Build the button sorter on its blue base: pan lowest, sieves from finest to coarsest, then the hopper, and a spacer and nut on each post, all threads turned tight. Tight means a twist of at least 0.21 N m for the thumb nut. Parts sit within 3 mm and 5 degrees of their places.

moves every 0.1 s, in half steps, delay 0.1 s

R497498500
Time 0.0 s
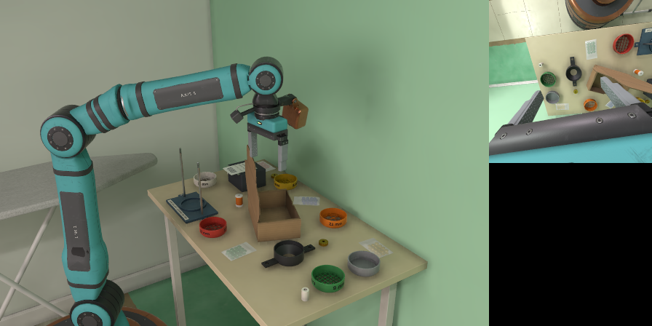C525 R508642541500600500441500581110

E493510
E478535
E458567
E443591
E439596
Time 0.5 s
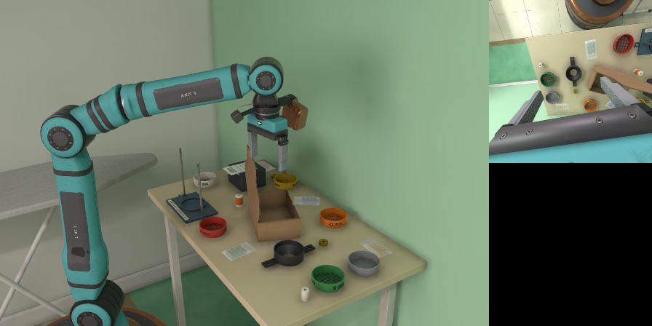C525 R508642541500600500441500581110

E451578
hold
hold
hold
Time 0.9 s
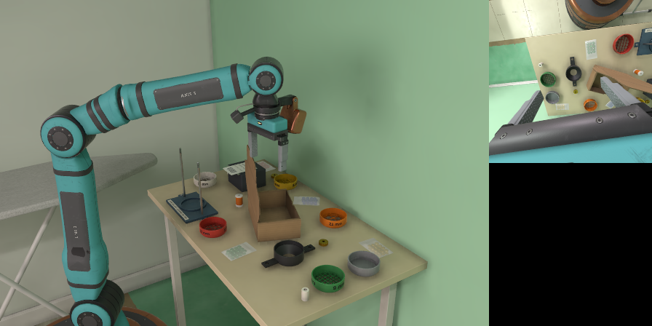C525 R508642541500600500441500581110

hold
hold
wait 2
R513512499500504500500
R533532499500508500500
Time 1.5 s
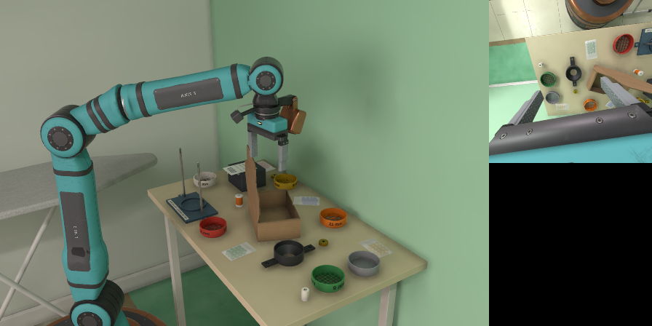C525 R508642541500600500441500581110

R566564498500516500500
R590588497500520500500
R605604494499524497500
R612610494499526497500
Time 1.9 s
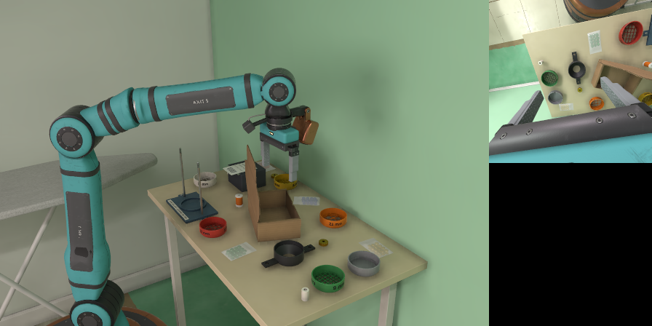C525 R521654540499600500449500586110

R614610494499528497500
R615612494500528500500
R617614494500528500500
R614614495501526498500
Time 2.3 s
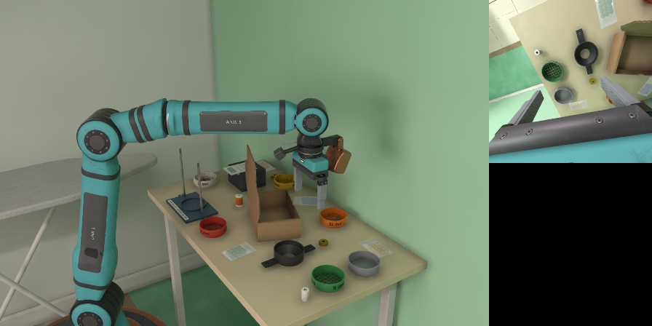C525 R542675539499600500464500593110

R614612496501526498500
R611612495501526498500
R607614494501526498500
R599610496498524498500
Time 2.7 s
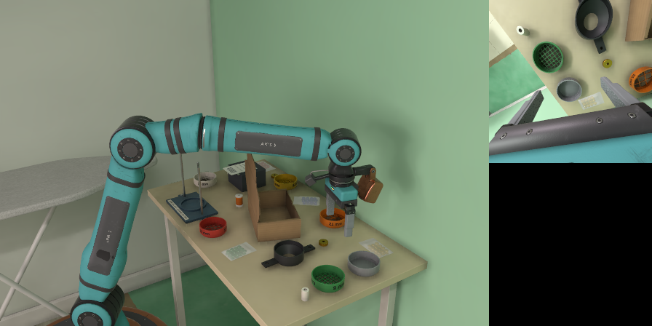C525 R563696538500600500480500598110

R578594496498518498500
R553572497498512498500
R524548499500506498500
R508532499
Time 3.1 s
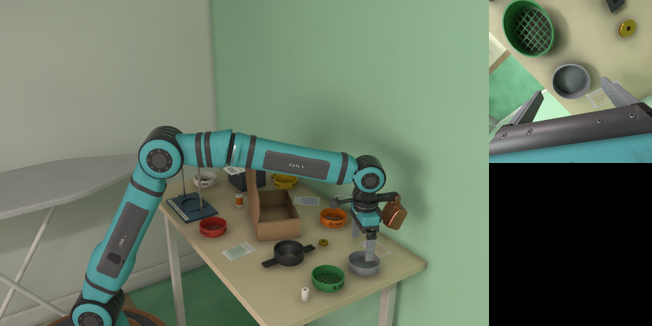C525 R576712538500600500491500600110

R500520500
R498510500500500500500
R498502502
hold
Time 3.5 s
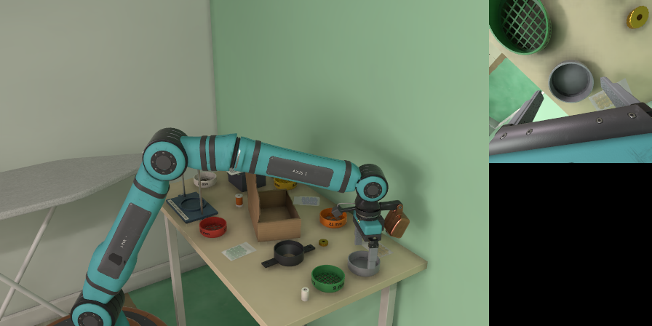C525 R577717537500600500492500600110

hold
R498496500
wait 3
R496494500
hold
hold
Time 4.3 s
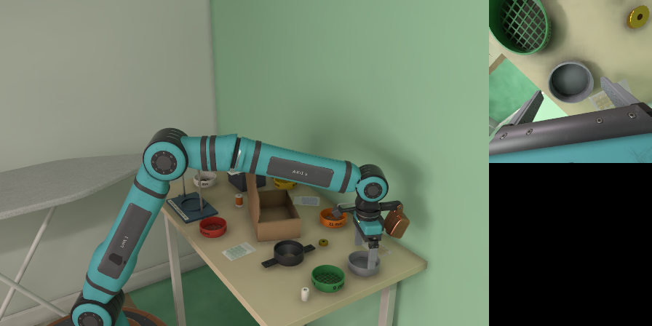C525 R577716538500600500492500600110

R496496502
hold
hold
R498496500
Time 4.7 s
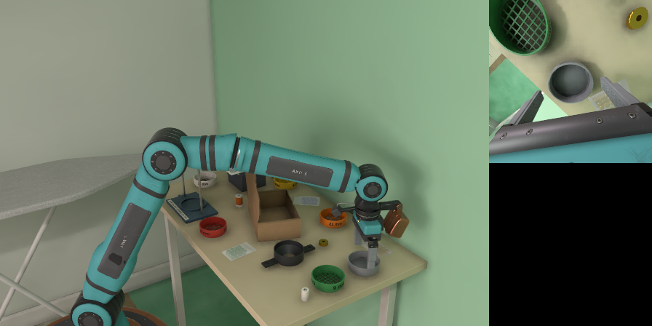C525 R577716538500600500492500600110

R498502500
R500514500
R500526500
R498536502
R498532502
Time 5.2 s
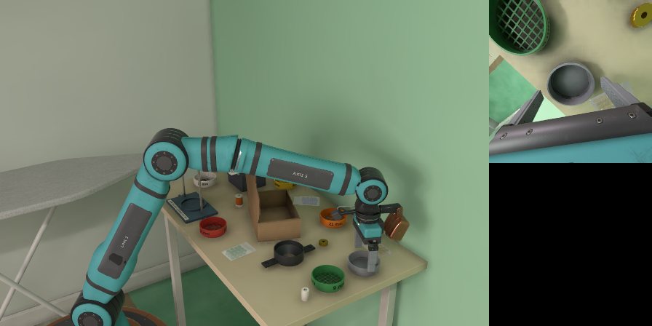C525 R577721538500600500492500600110

R498522502
R498510500
hold
hold
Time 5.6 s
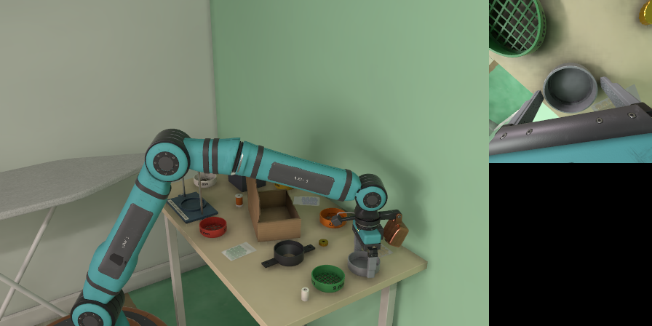C525 R577724538500600500492500600110

R498496500500500500475
hold
hold
hold
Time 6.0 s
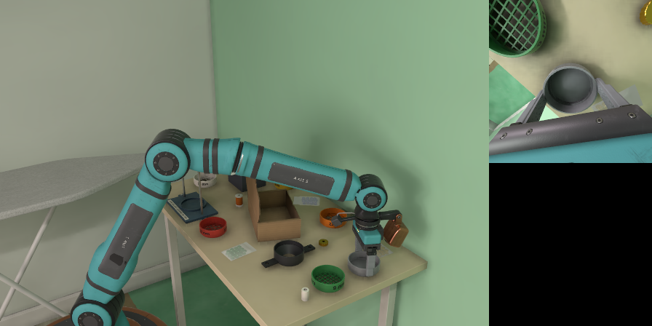C525 R577724538500600500492500600090

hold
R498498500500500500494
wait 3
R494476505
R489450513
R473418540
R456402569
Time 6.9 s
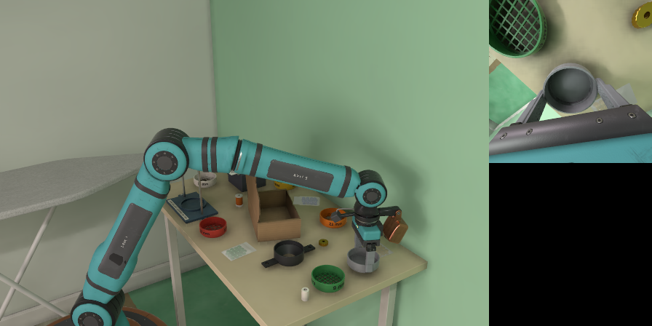C525 R576717540500600500492500600090

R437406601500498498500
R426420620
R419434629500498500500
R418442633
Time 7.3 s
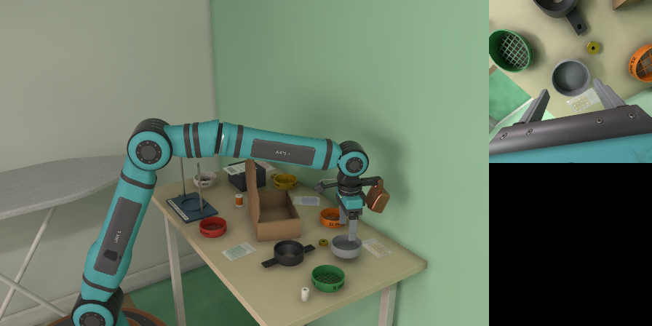C525 R564703560501600500491501600084

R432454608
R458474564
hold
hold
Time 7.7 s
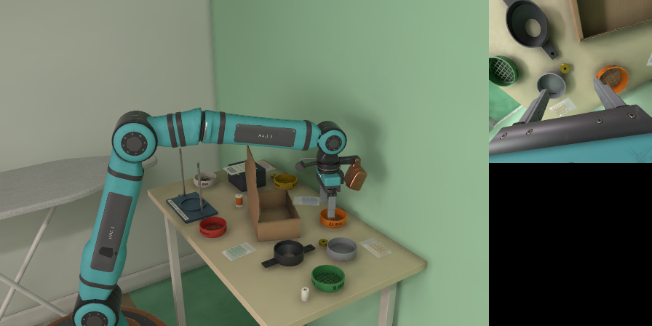C525 R555697573500600499490501600084

R508506483500502500500
R518518462502504500500
R537542431502508500500
R550564414502512500500
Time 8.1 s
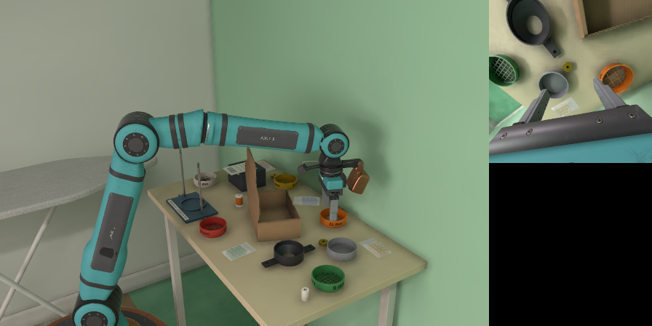C525 R558701568500600500493500600084

R544572423500510500500
R529568447498506500526
R509550476
R502536492
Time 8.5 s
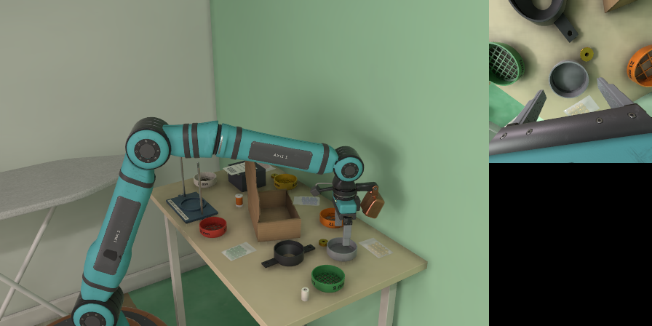C525 R565712557500600500497500600109

R498520498
R498510500
hold
hold
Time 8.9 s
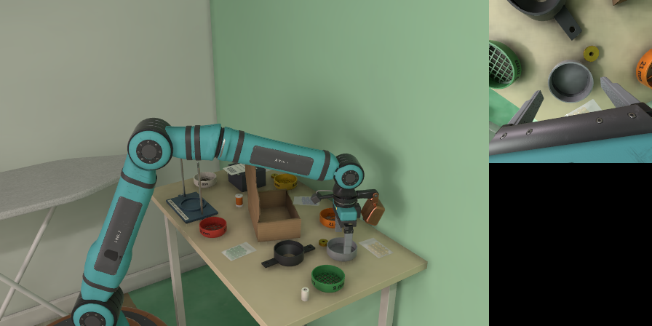C525 R565717557500600500497500600110

R498498500
hold
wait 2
R496508502
R496522502
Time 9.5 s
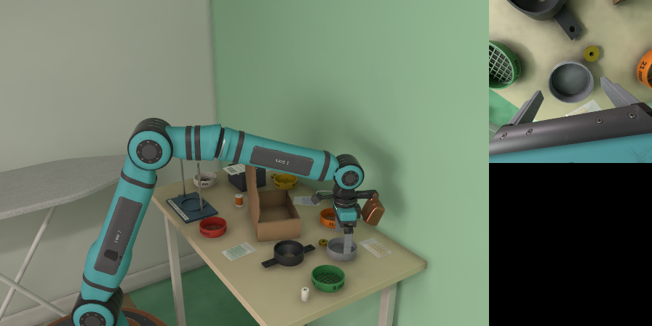C525 R565717557500600500497500600110

R496532502
R496534500
R498526500
R498516500
